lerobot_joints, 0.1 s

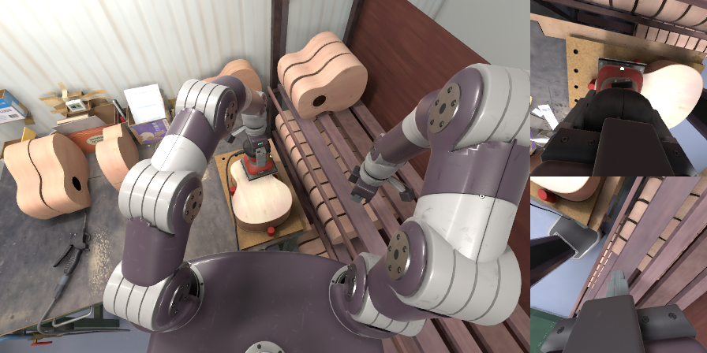R joints 14 3 39 115 0 23 -73, 331 -256 1020, 1 0 -100, 86 -50 1, 0. L joints -17 47 23 66 2 46 -54, 521 40 963, -4 -2 -100, -94 -34 4, 80. Torso joints 800. Base. Camera 7 1 1660, 52 1 -86, 2 -100 0
{"right_j1.pos": 13.8, "right_j2.pos": 2.7, "right_j3.pos": 38.7, "right_j4.pos": 115.2, "right_j5.pos": -0.2, "right_j6.pos": 22.9, "right_j7.pos": -73.4, "right_grip.pos": 0, "left_j1.pos": -17.0, "left_j2.pos": 46.8, "left_j3.pos": 22.7, "left_j4.pos": 66.0, "left_j5.pos": 2.2, "left_j6.pos": 46.2, "left_j7.pos": -54.5, "left_grip.pos": 85, "t1.pos": 799.9, "forward.pos": 0.0, "left.pos": 0.0, "turn_left.pos": 0.0}

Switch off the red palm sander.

{"right_j1.pos": 13.7, "right_j2.pos": 2.9, "right_j3.pos": 38.7, "right_j4.pos": 115.0, "right_j5.pos": -0.2, "right_j6.pos": 23.1, "right_j7.pos": -73.3, "right_grip.pos": 0, "left_j1.pos": -16.4, "left_j2.pos": 48.5, "left_j3.pos": 21.9, "left_j4.pos": 64.2, "left_j5.pos": 1.6, "left_j6.pos": 46.8, "left_j7.pos": -54.7, "left_grip.pos": 74, "t1.pos": 799.6, "forward.pos": 0.0, "left.pos": 0.0, "turn_left.pos": 0.0}
